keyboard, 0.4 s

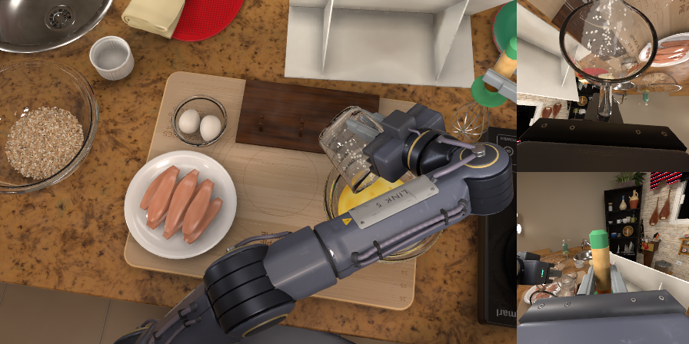R 337 656 387, -76 7 64, 65 -1 76, 26. L 142 722 337, -52 59 62, -76 1 -65, 13. Base. Camera 1914, -2 94 33, 100 2 0

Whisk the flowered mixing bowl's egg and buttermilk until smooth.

R> x26 L> a30 f9 w17 k11 q5 l10 x13
